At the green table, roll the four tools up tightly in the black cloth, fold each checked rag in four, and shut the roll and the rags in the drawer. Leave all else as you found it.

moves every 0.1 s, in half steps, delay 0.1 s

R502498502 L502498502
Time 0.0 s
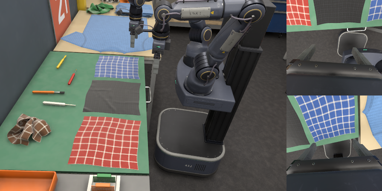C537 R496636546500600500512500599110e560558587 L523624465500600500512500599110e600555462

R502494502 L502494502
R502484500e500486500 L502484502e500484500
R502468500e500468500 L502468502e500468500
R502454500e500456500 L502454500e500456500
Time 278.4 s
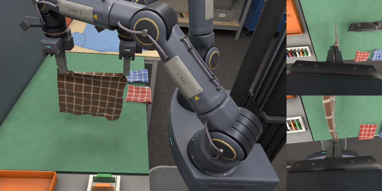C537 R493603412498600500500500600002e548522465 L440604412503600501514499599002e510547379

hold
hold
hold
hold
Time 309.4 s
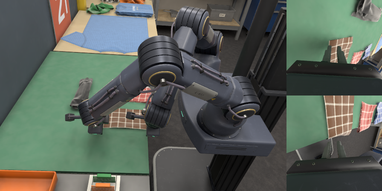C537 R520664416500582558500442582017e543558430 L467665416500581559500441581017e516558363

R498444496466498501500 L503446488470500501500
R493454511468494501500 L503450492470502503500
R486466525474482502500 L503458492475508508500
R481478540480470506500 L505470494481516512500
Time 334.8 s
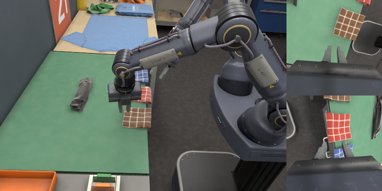C537 R526652489457589484410456503045e588534521 L492642410500598521598496517016e559545383

R517516515501500508500e502524544
R514518519503500512500
R508516519501500514500
R507518517501500514500
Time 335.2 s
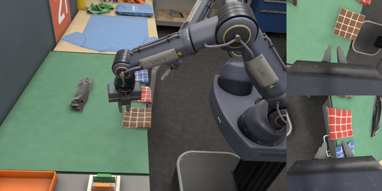C537 R529655492451586484413451502045e589540532 L492642410500598521598496517016e558545383

R510518519501500514500
R512520521501498514500
R514524527502498518500
R518532529502500520500e540598593
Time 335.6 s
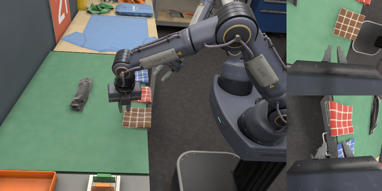C537 R531660497443580484419442501045e592551546 L492642410500598521598496517016e558545383

R519534531502500522500e574642612
R517536531502500522500e610686613
R513538531502500524500e642720592
R510540529502500522500e661732551
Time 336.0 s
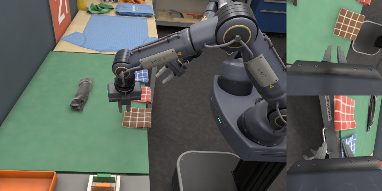C537 R534668503431571485428430500045e613586567 L492642410500598521598496517016e559545383

R510540525502500522500e662724498
R506546520502500522500e653714457
R501552514500500522500e632692425
R497556512500500522500e610662404
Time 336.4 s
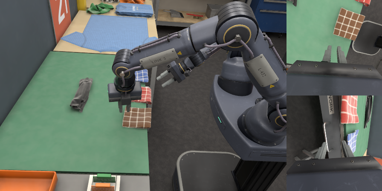C537 R535677508421560485440420500045e644629561 L492642410500598521598496517016e558546383

R495568512500500526500e599642383
R493582513501500532500e580622377
R495564508500500524500e547576414
R500526502501500512500e515528467
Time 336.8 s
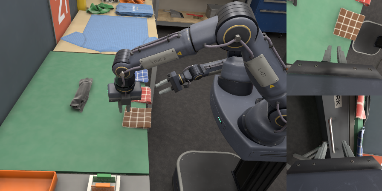C537 R533692511412544486455411500045e659653539 L492642410500598521598496517016e558546383

Re503504494
hold
R500498498
R490504499
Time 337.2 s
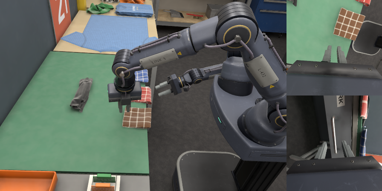C537 R533692510411543486457410500045e660653538 L492642410500598521598496517016e558546383

R478508498e479524492
R470512497
R469514493
R469516495
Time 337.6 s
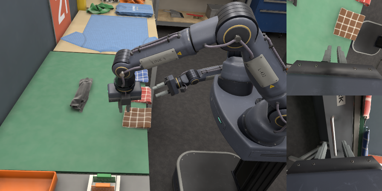C537 R528695510411543486456410500045e655658537 L492642410500598521598496517016e558546383

R470514497
R470512497500500498500
R469514495
R480508496
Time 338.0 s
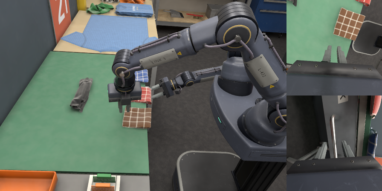C537 R521698509411544485456410500045e648662538 L492642410500598521598496517016e558546383

hold
hold
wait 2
R500498498
hold
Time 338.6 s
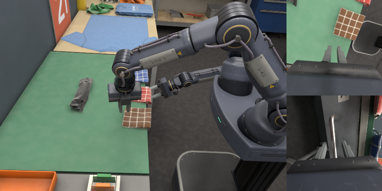C537 R520699509411544486456410500045e647663537 L492642410500598521598496517016e558545383

R502498498
hold
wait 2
R500498498500500500460
R500498498500500500460
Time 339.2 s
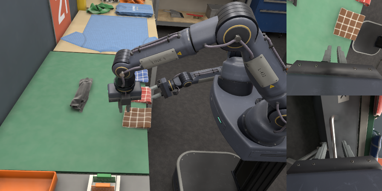C537 R520699509411544486455410500045e647663537 L492642410500598521598496517016e558546383

R502498500500500502460
hold
R502500500500500500466
hold
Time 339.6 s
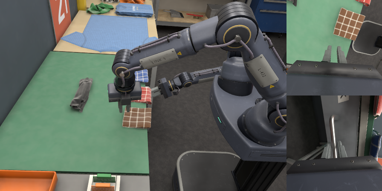C537 R520698509411543486456410500012e647663537 L492642410500598521598496517016e558545383

hold
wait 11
B499500500
B497500500
B496500500
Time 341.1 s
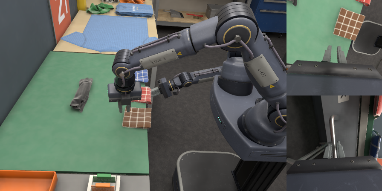C537 R520698509411544486456410499012e647663537 L493642410500598521598496517016e559546383

B495500500
B495500500
B494500500
B493500500
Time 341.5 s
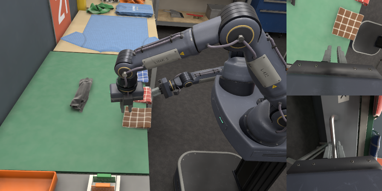C537 R521698509411543486456410499012e649663537 L495642410500598521598496517016e561545383

B492500500
B491500500
B490500500
B490500500
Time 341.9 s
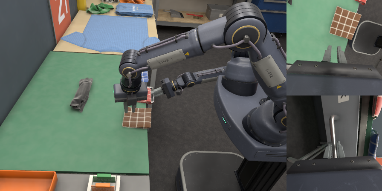C537 R526698509411543486456410499012e653663537 L498642410500598521598496517016e565545383

B489500500
B488500500
R504500498 B487500500
B487500500
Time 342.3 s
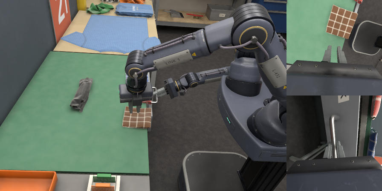C537 R530698509411543486456410499012e658663537 L503642410500598521598496517016e569545383

B486500500
B486500500
B485500500
B485500500
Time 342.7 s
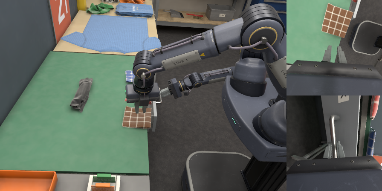C537 R536698509411544486456410499012e663663537 L509642410500598521598496517016e575545383

B484500500
B483500500
B483500500
B483500500
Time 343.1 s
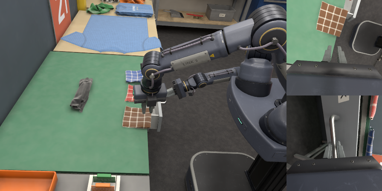C537 R543698509411544486456410499012e670663538 L516642411500598521598496517016e582545384

B483500500
B482500500
B482500500
B482500500
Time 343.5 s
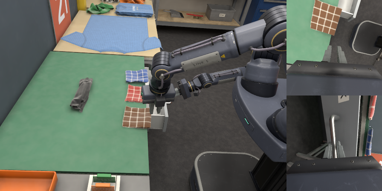C537 R550698510411544486456410499012e677663538 L523642411500598521598496517016e589545384

B482500500
B481500500
B481500500
B481500500
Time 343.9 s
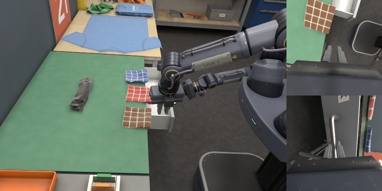C537 R558698510411544486456410499012e685663538 L530642411500598521598496517016e597545384

B482500500
B482500500
B482500500
B482500500
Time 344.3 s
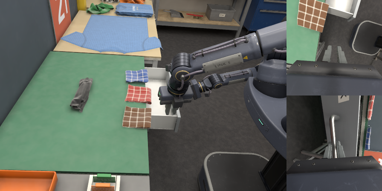C537 R565698510411544486456410499012e693663538 L538642411500598521598496517016e604545384

B482500500
B482500500
B483500500
B484500500
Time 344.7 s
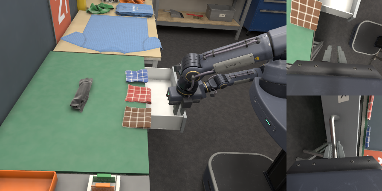C537 R573698510411544486456410499012e700663538 L545642411500598521598496517016e612545384

B484500500
B484500500
B484500500
B485500500
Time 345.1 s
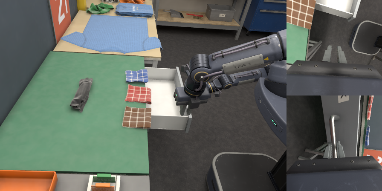C537 R579698510411544486456410499012e706663538 L552642411500598521598496517016e618545384

B486500500
B486500500
B487500500
B487500500
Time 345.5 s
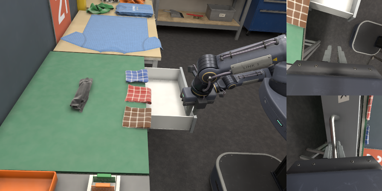C537 R585698511411544486456410499012e712663538 L557642411500598521598496517016e624546384

B488500500
B489500500
B490500500
B491500500
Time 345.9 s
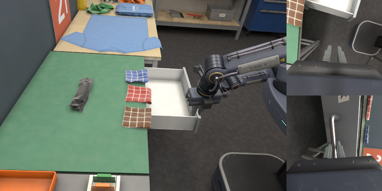C537 R589698511411544486456410499012e717663538 L562642411500598521598496517016e628546384

B492500500
B492500500
B493500500
B494500500
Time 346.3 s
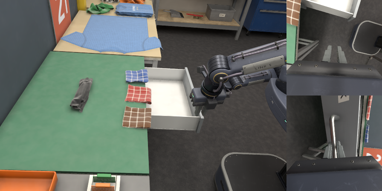C537 R593698511411544486456410499012e720663538 L565642411500598521598496517016e632546384

B495500500
B496500500
B497500500
B498500500
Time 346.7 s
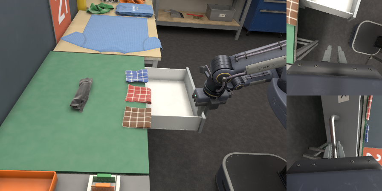C537 R594698511411544486456410499012e722663539 L567642412500598521598496517016e633546384

hold
hold
hold
R502498498500500500500
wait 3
R502498498500500500538 L502498498500500500534
hold
hold
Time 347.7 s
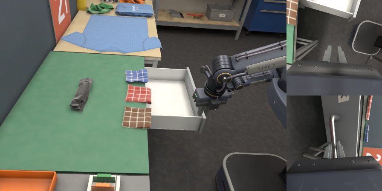C537 R595698511411544486456410499012e722663538 L567642411500598521598496517016e633545384

hold
hold
hold
hold
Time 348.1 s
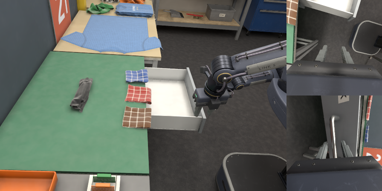C537 R595698511411544486456410499050e722663538 L567642411500598521598496517050e633546384

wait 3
R506496501 L504500500500498502500
R528482504 L514500495502492506500
R553466506 L527502490505484508500
R559452505498500500500 L533502487507480509500
